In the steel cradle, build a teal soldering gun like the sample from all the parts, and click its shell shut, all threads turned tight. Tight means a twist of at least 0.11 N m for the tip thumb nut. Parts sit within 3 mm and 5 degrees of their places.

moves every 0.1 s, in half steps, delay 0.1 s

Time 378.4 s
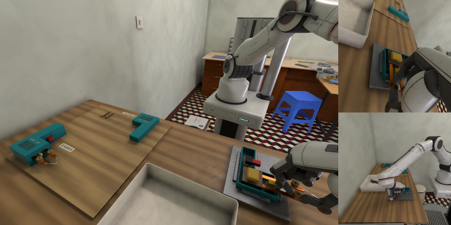C531 R582600309500600500436500577006t524547654i525583656m509564588r486561579l469559572e595498383

Rt500494501i499507500m500499508l501496504
Rt500496501m500499508r500497508l501499506
Rt500500501m500500509r500498506l502497506
Rm500500508r500496506l501499507
Rm500500503r500498505l501499506
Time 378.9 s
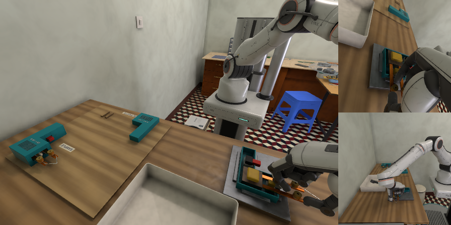C531 R582601309500600500436500577013t524542655i525590656m509563599r486558587l470556579e595498383

Rm500500503
Rm500500503r500500503
Rm500500503r500501502l500500501
R499492503t500497500i500503500m500499502r500501502
R499472503t499492500i499508500
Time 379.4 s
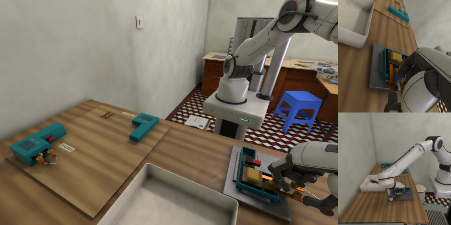C531 R582600309500600500436500577012t524543655i525590656m509562605r486556592l470555584e595498383

R493450505496500500500t498487505i498513505
R470438516487498500500t495485513i497516515
R440436527480494503500t498486519i498515520
R420446537474494505500t500485515i499511513
R407458543473494508500t501485507i500515505
